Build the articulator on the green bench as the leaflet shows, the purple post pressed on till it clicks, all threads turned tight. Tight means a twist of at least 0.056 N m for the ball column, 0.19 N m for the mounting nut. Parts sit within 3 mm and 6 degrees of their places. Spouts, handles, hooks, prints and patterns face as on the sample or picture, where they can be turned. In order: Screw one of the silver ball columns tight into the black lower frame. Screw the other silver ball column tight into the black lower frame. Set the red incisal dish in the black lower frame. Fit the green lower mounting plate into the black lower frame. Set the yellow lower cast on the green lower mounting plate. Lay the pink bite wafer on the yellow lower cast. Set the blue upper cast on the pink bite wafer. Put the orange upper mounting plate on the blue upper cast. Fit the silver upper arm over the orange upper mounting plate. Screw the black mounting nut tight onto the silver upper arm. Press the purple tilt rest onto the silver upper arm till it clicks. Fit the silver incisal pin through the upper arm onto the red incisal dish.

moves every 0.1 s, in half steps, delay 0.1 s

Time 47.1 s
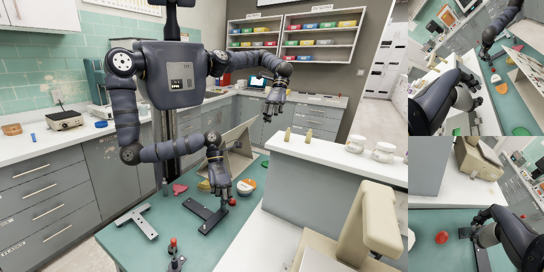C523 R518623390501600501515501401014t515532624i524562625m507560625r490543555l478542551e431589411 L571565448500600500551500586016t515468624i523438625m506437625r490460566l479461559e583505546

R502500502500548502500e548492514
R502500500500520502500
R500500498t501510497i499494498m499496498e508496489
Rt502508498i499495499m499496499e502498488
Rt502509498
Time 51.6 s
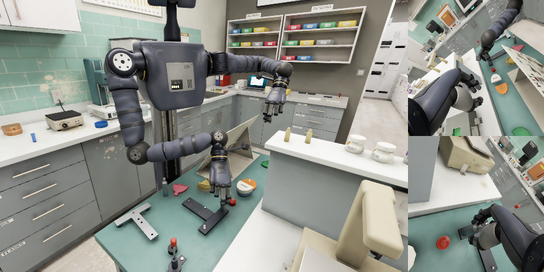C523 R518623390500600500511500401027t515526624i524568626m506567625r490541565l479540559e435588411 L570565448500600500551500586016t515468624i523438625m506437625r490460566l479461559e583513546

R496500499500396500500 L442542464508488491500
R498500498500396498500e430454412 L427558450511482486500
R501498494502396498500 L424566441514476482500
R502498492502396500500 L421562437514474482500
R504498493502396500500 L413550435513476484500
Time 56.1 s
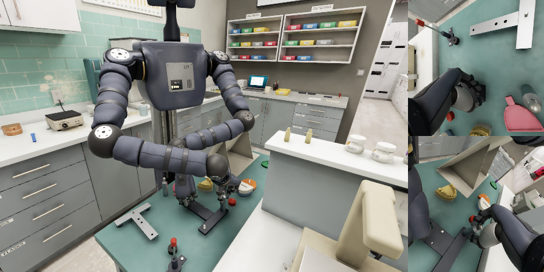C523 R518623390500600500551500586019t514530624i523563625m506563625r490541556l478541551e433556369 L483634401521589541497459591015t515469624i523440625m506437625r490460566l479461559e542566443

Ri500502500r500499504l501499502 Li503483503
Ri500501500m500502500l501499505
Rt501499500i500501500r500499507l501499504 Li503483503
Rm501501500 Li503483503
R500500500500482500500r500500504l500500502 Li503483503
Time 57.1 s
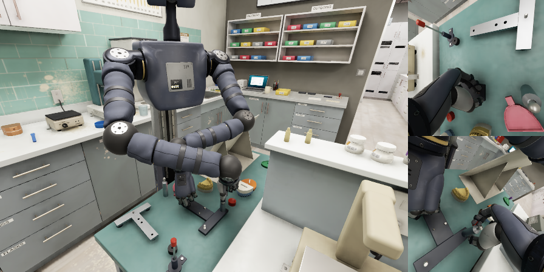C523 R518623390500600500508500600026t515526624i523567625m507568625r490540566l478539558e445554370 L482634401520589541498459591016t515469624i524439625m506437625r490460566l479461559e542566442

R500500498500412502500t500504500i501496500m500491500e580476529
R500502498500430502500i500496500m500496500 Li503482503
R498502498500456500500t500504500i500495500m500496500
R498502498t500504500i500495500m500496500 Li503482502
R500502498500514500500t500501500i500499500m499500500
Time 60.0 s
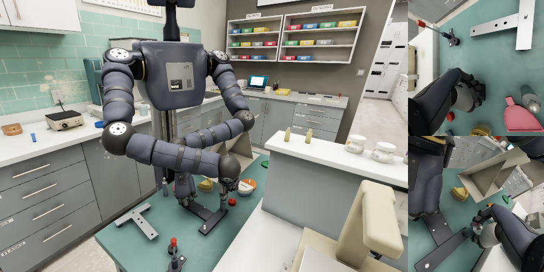C523 R518623390500600499520501598013t511533623i524560625m507561625r490543556l478542551e442555370 L482633401520589541498459591016t515469624i523438625m506437625r490460566l479461559e542566442

Rt511520493m499489495
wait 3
R500500500t512520493i498490497
Li503483503
hold
R500500500
Li503482502
Rt513521493
hold
Le504478480
Le508452461
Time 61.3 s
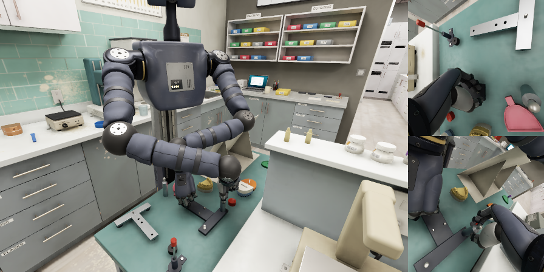C523 R518623390500600499520501598012t513533624i525560625m506560624r490543556l478542551e442555370 L482634401520589541498459591016t515469624i524438625m506437625r490460566l479461559e542566443

Rt513521492i496489496 L504510503i503483503e503440454
Le498436453
Le491434453
Le485434456
Le479436461
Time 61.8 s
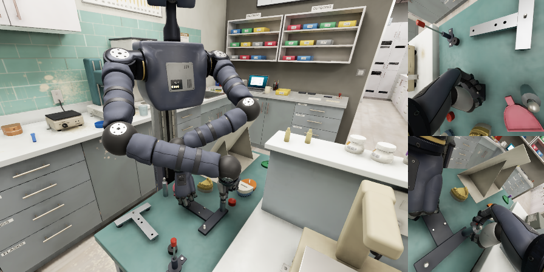C523 R518623390500600499520501598012t513533624i524560625m506560624r490543556l478542551e442555370 L482634401520589541498459591016t515469624i524438625m506437625r490460566l479461559e543550431

L505510503502498498500i503482504e483460476
Le492486490
hold
hold
hold
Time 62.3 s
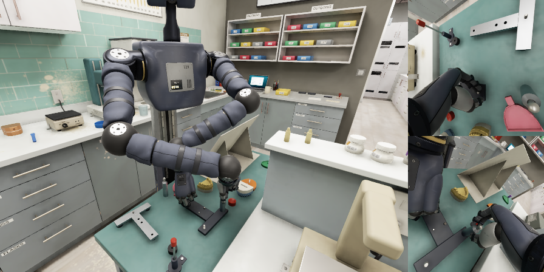C523 R518623390500600499520501598012t513533624i524560625m506560624r490543556l478542551e442555370 L482633401520589541497459591015t515469624i524439626m506437625r490460566l479461559e540541425

Rt509515495i498492497m500493497 Li503480502
Rt503504499i499498499m500498499 Le499512506
Rt500499500i500501500m500501500
Rt501498500i500502500m500502500
Rt501497500i500503500m500503500 Li503480502
Rt501496500i500505500m500505500
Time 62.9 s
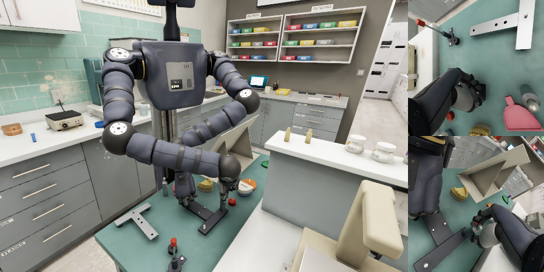C523 R518623390500600499520501598016t512530624i524562625m506561625r490543556l478542551e442554370 L482633401520589541497459591016t515469624i524438625m506437625r490460566l479461559e540541426

Rt502495500i500505500m500505500r500499502l500499501
Rt502497500m500504500r500498506l501498505
Ri499502500r500498504l500499504
Rm500502501r500498506l501499506 Li503481503
Rr500499505 Le501512504
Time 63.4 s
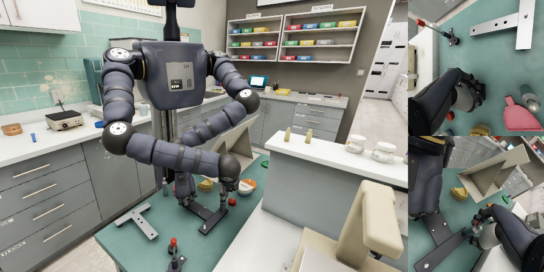C523 R518623390500600499520501598027t515525624i524568625m506567625r490541560l478540554e442554370 L482633401520589541497459591016t515469624i524437625m506437626r490460566l479461559e540541426

Rr500499505l501499504
Rr500500502l500500502 Le502520509
Rr500500501 Li503482503e503524513
L504508503e503522513
L504494503m501501500e508518512
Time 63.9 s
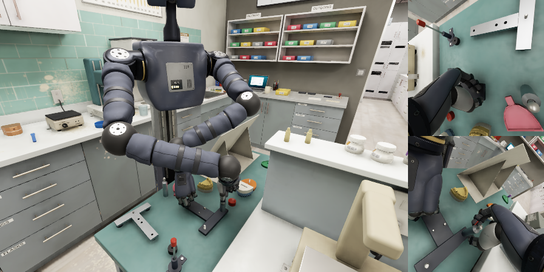C523 R518623390500600499520501598028t515525624i523568625m506568626r490540566l478539559e442555370 L482633401520589541497459591017t515469624i524437625m506437626r490460566l479461559e541544427

L504478503i502483503e516516513
L503458505500502500500i501488502e523516517
L504438511i499502500e528516522
L509416518498504502500i498514498e536510524
L514398523496506501500i498515497e542486515
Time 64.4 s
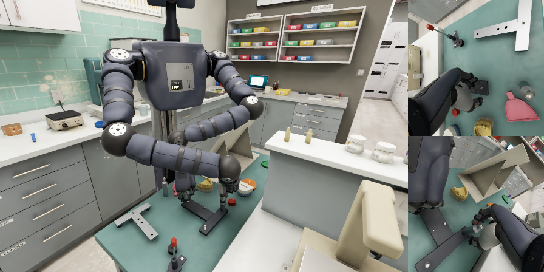C523 R518623389500600500520500598028t515525624i523568625m506568626r490540566l478539560e442555370 L483625402520589541498459591024t515469624i526422629m507438626r490460566l479461559e546549432

L525390528493508503500i499511498e551462509
L537392528491510504500e563448511
L559406531491514506500
L579420533488518508500
L599444535488520510500
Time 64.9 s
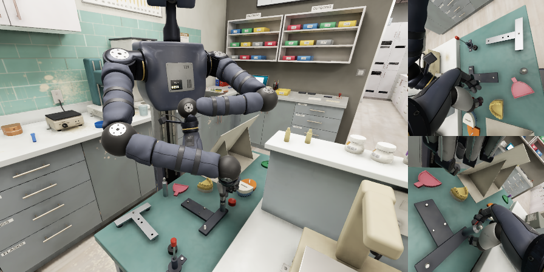C523 R518623390500600500520500598028t515525624i523568625m506568626r490540566l478539560e442555370 L491597409520593532507466594016t515469624i524438626m507438626r490460566l479461559e563540437

L611466535485520511500
L615486536483524513500e611464654
R500498502 L614502534482528517500e592466678
R500488502 L611524537482530519500e568472696
R500476500 L604540540481530521500
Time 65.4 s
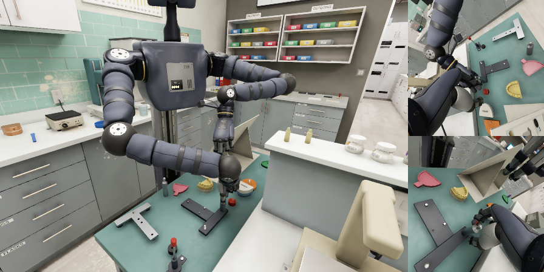C523 R518623390500600499520501598028t515525624i523568625m506568626r490540566l478539560e441555370 L520590417513598514531482593016t515469624i524438626m507438626r490460566l479461559e592530472

R500466500 L586542547484526519500
R498460500e497478485 L566534546489518514500
R498458500 L541522537494510507500
R494458499 L521512525497504504500
R483462505502494500500 L508506512500502502500
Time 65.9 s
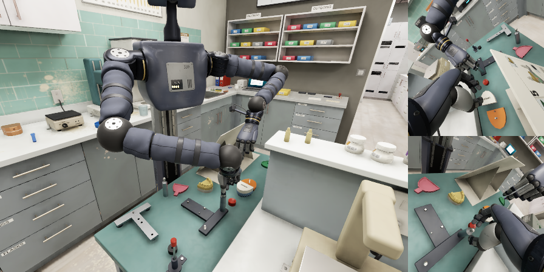C523 R518614390500600499520501598028t515525624i523568625m506568626r490540566l478539560e440550367 L540599428501600500550499586016t515469624i524438626m507438626r490460566l479461559e597524509

R465466511502484500500
R441472520500474500500
R418478530500464500500
R403482535500458500500 L500500502
R394484537500456500500e443486488
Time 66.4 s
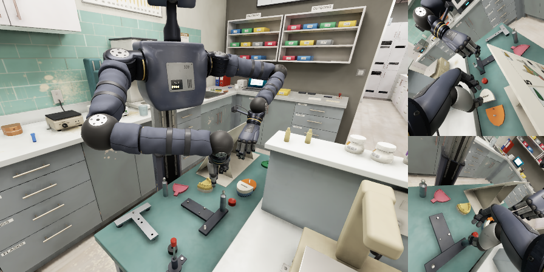C523 R506605394500600499502501600028t515525624i523568625m506568626r490540566l478539560e432547363 L542599429500600500551500586016t515469624i524438626m507438626r490460566l479461559e596523511

R392488539502456502500e443486490
R394492539502454502500e448488493
R395500542502452502500
R399508542500454502500
R408520542500458500500
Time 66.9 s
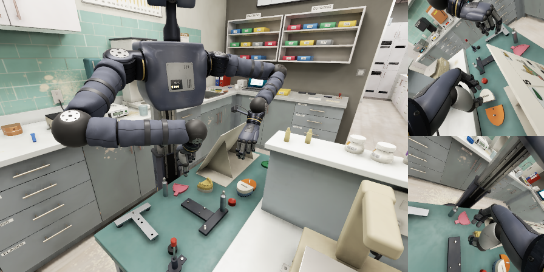C523 R478602405501600500461501592028t515525624i523568625m506568626r490540566l478539560e417544361 L542599430500600500551500586016t515469624i524438626m507438626r490460566l479461559e596523512

R422530539502462500500 L498500500
R441534529502466502500
R461534521500474502500
R481532510500484502500
R493526505500492500500
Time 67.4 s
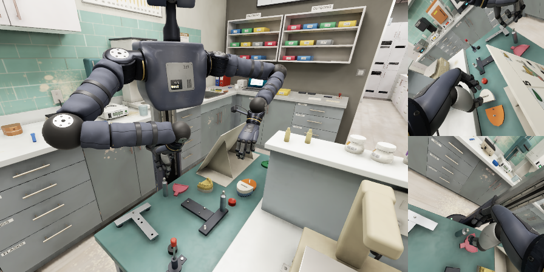C523 R459610414501600500433501574028t515525624i523568625m506568626r490540566l478539560e411547364 L541599429500600500551500586016t515469624i524438626m507438626r490460566l479461559e596523511

R498514502
R500506500
hold
hold
hold
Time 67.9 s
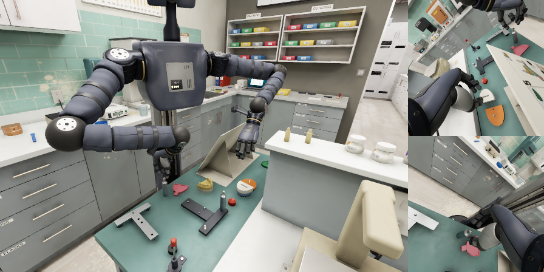C523 R458614414501600500430501572028t515525624i523568625m506568626r490540566l478539560e411549364 L541599429500600500551500586016t515469624i524438626m507438626r490460566l479461559e596523511

R500516500502500502500
R500532500
R500542500
R500544500
R500540500
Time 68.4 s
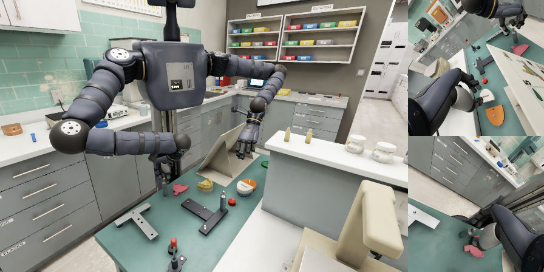C523 R458621414499600501430499572028t515525624i523568625m506568626r490540566l478539560e412551366 L541599429500600500551500586016t515469624i524438626m507438626r490460566l479461559e596523511

R500532500
R500518500
hold
hold
Rt500503500i500496500m501495500
Rt500510500i500495500
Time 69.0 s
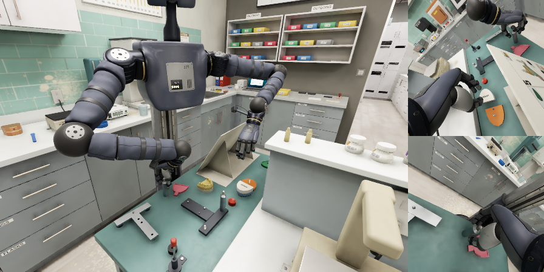C523 R458626414500600500430499572028t515525624i523568625m506568626r490540566l478539560e412554367 L541599429500600500551500586016t515469624i524438626m507438626r490460566l479461559e596523511

Rt500506501i500495500m500494500
Rt500504500i500495500m500494500
Rt501500500i500497500m500499500
Rt501506498i500498499m500498498
Rt501512496i500497498m499496497r500500497l501500497
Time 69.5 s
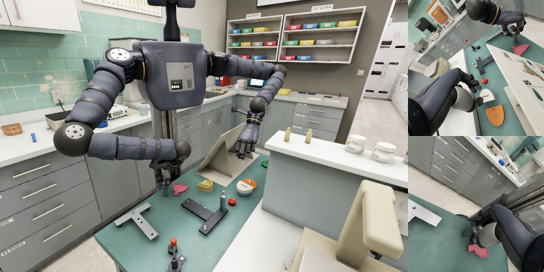C523 R458626414500600500430499572017t515530625i524562626m507563626r490540566l478539560e412554367 L541599429500600500551500586016t515469624i524438626m507438626r490460566l479461559e596523511

Rt501513496m499495498
Rt500509497i499497499r500500497
Rt500508498i499496499r500500497l501501497
hold
Rr500500497l500500498
